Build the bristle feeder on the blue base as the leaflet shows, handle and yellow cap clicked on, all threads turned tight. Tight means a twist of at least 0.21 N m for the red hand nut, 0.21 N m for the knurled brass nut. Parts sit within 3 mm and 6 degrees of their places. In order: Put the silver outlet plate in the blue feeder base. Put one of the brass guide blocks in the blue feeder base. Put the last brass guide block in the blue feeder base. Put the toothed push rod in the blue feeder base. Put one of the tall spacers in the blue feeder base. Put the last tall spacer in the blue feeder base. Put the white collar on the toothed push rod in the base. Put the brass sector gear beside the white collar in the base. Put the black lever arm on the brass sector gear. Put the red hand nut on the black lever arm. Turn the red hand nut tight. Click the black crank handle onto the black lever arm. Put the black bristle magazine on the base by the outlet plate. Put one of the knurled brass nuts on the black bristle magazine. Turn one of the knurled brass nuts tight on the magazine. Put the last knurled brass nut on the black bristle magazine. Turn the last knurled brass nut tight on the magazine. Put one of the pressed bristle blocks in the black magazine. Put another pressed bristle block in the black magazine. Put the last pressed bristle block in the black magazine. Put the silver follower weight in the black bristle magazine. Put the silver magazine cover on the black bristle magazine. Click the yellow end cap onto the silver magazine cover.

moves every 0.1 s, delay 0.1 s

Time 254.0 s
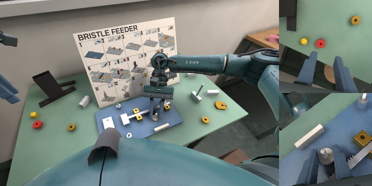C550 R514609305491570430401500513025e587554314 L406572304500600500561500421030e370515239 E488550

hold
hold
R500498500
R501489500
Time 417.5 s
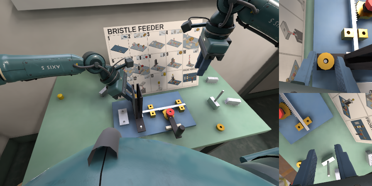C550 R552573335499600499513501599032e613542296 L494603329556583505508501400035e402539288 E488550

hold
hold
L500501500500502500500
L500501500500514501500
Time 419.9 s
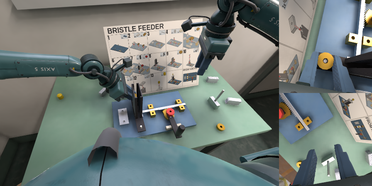C550 R552573335499600499513501599032e613542296 L494603329556582512521501402025e401533288 E488550

L500500499500528500500
L500500499500535500500
L500500498501536500500
L500500498501536500500
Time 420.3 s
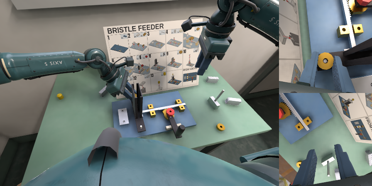C550 R552573335499600499513501599032e613542296 L494602328556583490482500402025e404540289 E488550

L500500498501534499510
L500500499501522499500
hold
L500501500500501500500
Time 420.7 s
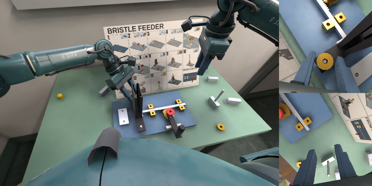C550 R552573335499600499513501599032e613542296 L494602328548582470446501416035e413545293 E488550

L500501500500498500500
L500500501500485500500
L500500501500472501500
L500500501500465500500
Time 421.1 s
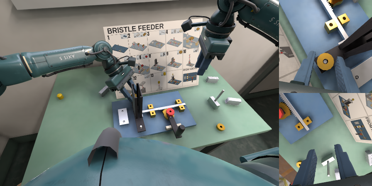C550 R552573335499600499513501599032e613542296 L494603328552582477457501409035e411545293 E488550

L500499502500464500500e477481489
Re500498500 L500499502500463500500
L500499502499466500465
L500499500499478499500
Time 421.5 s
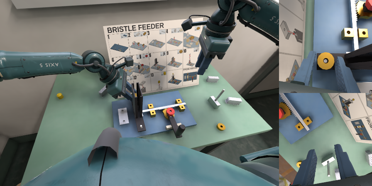C550 R552572335499600499513501599032e613542296 L494602329556583506508502400035e402537288 E488550

hold
hold
L500501500500502500500
L500501500500514501500
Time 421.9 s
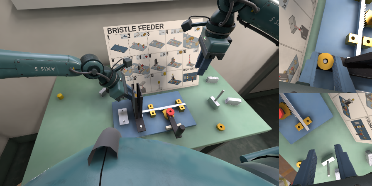C550 R552573335499600499513501599032e613541296 L494602329556582513521501402026e401532288 E488550

L500501499500528501500
L500501499500535500500
L500501498501537499500
L500501498501537500500
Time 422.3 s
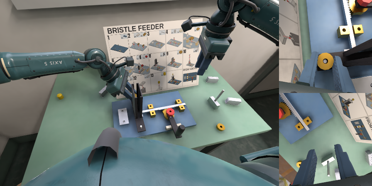C550 R552573335499600499513501599032e613541296 L494602328556582490483500402026e404540289 E488550

L499501498501535500500
L500501499500522499500
L500501499500509499500
hold
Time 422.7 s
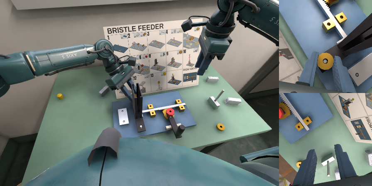C550 R552573335499600499513501599032e613541296 L494602328548582470447500415026e413545294 E488550

hold
L500501499500501500510
L500501499500501500509
L500500500
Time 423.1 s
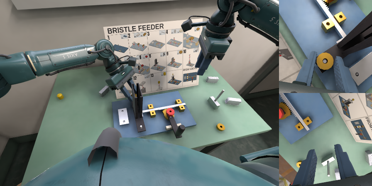C550 R552573335499600499513501599032e613541296 L494603328548582469446500416035e414545294 E488550

hold
L500500500501498500500
L500500501500485500500
L500500501500472500500
L500499502500465500500e472485487
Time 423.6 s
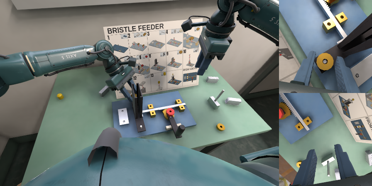C550 R552573335499600499513501599032e613541296 L494603328550582474452501412035e411545293 E488550

L501499502500464500500
L500499502500464500500
L500500501499466500465
L500499500499478499500
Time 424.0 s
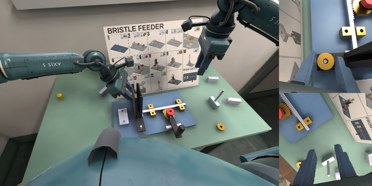C550 R552573335499600499513501599032e613541296 L494603329556583502501501400035e402537288 E488550

hold
L499500500500498500500
L500500500500502500500
L500500500500514501500
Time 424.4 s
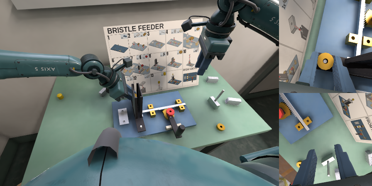C550 R552573335499600499513501599032e613541296 L494602329556582513521501402026e401533288 E488550

L500500499500528500500
L500500499500535500500
L500500498501536500500
L499501498501536500500
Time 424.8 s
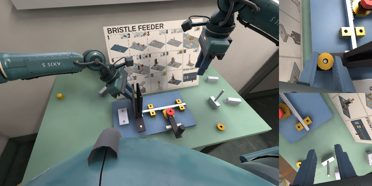C550 R552573335499600499513501599032e613541296 L494602328556582494488500401026e404540289 E488550

L499501498501534499510
L500500499500522499509
L500500500501509500500
hold
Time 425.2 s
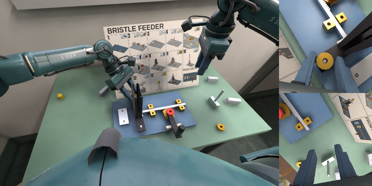C550 R552573335499600499513501599032e613541296 L494602328549582470447501415036e413545293 E488550

L500501500500497500500
L500501501500485500500e487495495
L500500501500472500500
L500499501500465500500
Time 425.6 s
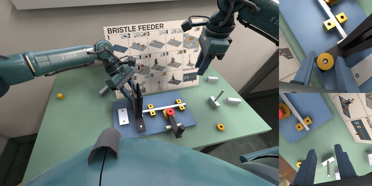C550 R552573335499600499513501599032e613541296 L494603328550582473452501412035e412545293 E488550

L500499501500463500500
L500500502500463500500e484474491
L500499502499466500465
L500499501499478500500
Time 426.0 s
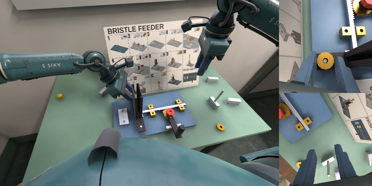C550 R552573335499600499513501599032e613541296 L494603329556583502502502400035e402537288 E488550

hold
hold
L500499500500503499500
L501499500500515500500
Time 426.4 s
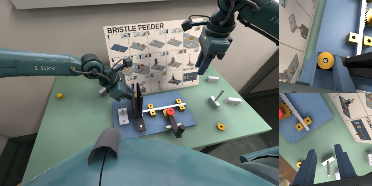C550 R552572335499600499513501599032e613541296 L494602329555583513521501402027e402531288 E488550

L501499499500527500500
L501499499500534499500
L501499498500536499500
L500499498500537499500
